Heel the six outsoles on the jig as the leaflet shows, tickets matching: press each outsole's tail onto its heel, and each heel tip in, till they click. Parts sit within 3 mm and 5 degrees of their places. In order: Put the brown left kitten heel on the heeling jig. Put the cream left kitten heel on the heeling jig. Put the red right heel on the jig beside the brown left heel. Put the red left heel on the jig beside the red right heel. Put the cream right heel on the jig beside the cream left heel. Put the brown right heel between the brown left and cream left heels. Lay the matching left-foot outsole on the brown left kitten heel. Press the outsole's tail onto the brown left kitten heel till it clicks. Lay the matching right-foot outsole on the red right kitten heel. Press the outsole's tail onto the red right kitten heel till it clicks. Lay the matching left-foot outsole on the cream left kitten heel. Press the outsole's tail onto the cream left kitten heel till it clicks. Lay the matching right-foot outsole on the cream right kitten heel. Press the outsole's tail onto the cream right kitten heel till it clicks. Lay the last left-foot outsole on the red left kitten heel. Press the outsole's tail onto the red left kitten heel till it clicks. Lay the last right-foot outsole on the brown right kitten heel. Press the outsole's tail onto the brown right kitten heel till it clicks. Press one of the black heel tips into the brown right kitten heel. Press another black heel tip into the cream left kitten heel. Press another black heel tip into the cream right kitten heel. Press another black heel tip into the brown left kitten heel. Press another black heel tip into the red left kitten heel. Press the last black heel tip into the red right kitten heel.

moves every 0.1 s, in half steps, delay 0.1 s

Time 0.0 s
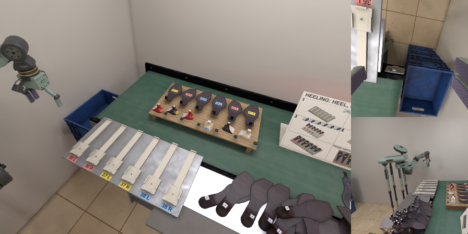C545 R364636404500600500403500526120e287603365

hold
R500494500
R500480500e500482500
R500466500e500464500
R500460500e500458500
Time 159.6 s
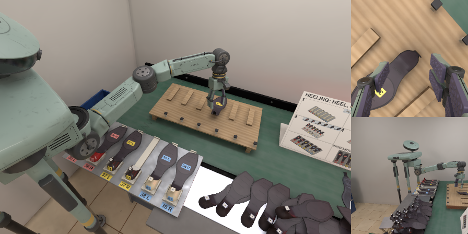C545 R560659439507598481405500468062e470615423

R510502519520564503500
R511502520520564501500e529492468
R511504520519562499500e520490480
R511504515515552498500
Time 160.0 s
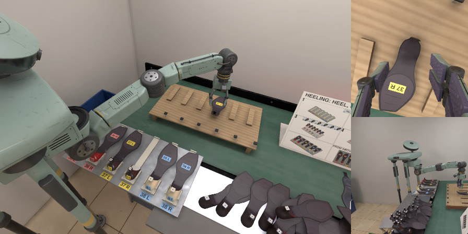C545 R562660443499600492401500510062e479615415

R508506510511540497500
R503504505505520497500
hold
R500500500500500500500
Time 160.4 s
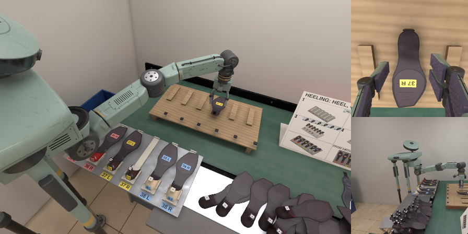C545 R563661445500600500408500539062e479614415

hold
R500504500
R502518501500500500500
R502536501500502500500
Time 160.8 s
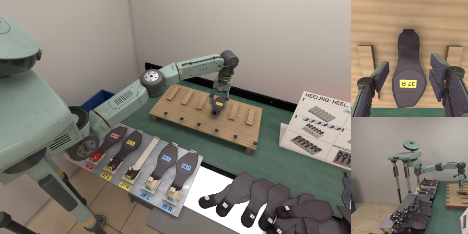C545 R563662445500600500408500539062e479614415

R502548501
R502552501
R502546501
R502540501
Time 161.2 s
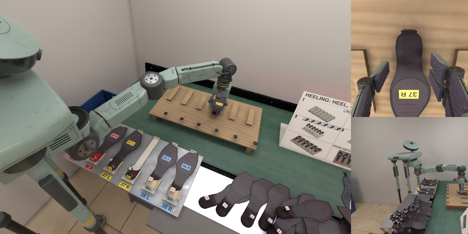C545 R564671445500600500408500540062e478619417

R500526500
R500518500500502500468
R500510500
R500504500500500500500
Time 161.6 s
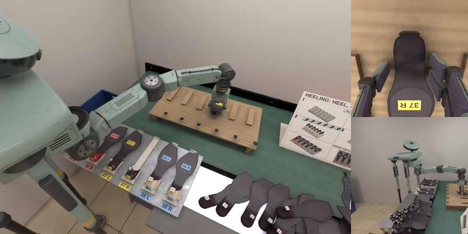C545 R564678445500600500409500541058e478622418

hold
hold
hold
hold
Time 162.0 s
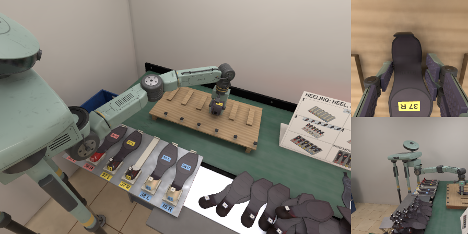C545 R564678445500600500409500541049e478623418

R500472500
R499444498e505466489
R488434482
R476440465500502500500
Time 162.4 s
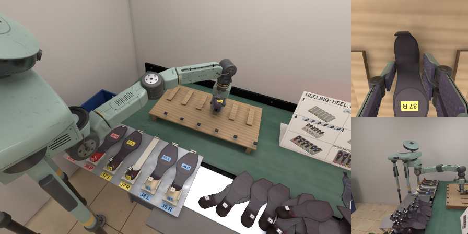C545 R563670445500600500409500541040e478619417

R461458444
R448476422500504500500e426468545
R440486412e428470539
R438492412498504501490e436480531
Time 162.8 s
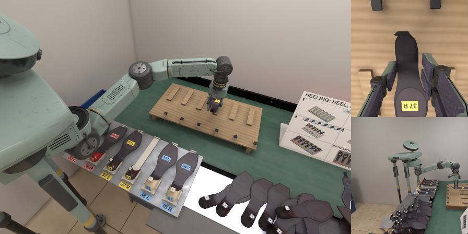C545 R554662431501600501410500543037e466611425

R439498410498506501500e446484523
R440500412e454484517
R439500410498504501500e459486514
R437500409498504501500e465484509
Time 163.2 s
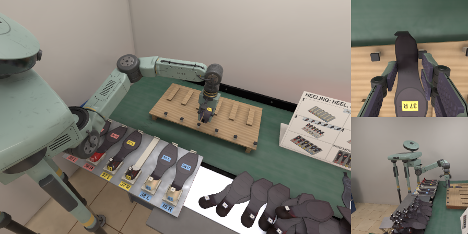C545 R542661414501600501411500545037e453607430

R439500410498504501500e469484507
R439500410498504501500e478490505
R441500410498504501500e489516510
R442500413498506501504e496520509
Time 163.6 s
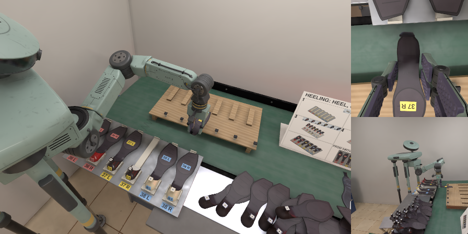C545 R527661392500600501412500548036e446603432

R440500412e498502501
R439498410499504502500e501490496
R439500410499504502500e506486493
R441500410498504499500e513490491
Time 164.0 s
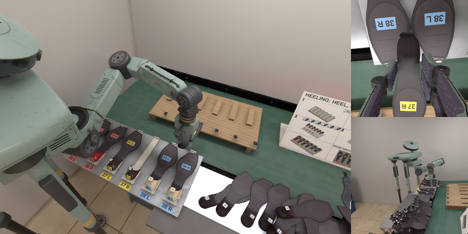C545 R514661373500600501414500551037e445604432

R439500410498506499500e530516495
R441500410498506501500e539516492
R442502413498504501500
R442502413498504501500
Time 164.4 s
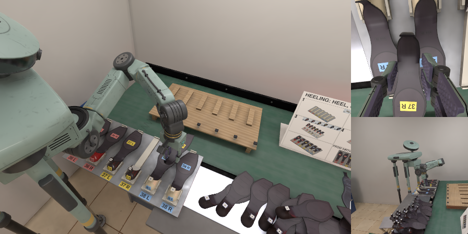C545 R500662354500600500416500554037e451604431

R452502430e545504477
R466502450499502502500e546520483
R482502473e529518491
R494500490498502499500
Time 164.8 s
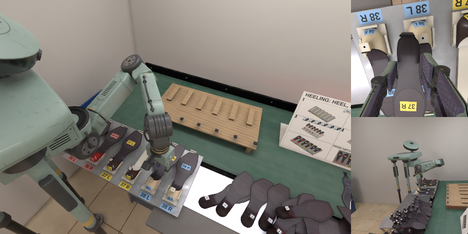C545 R491662341500600501417499556037e460604426

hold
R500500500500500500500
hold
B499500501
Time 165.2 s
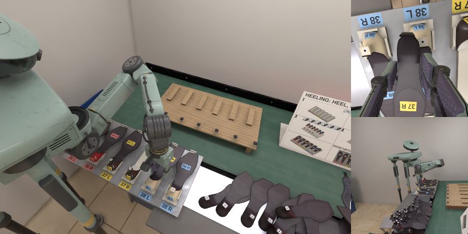C545 R491662340500600500417500556037e461605425

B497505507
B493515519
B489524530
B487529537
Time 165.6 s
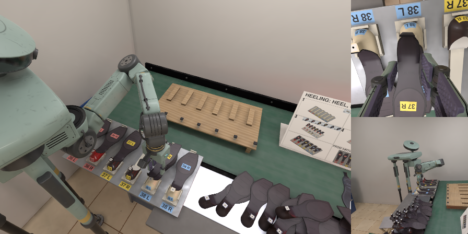C545 R485662345499600500415499553037e456605428

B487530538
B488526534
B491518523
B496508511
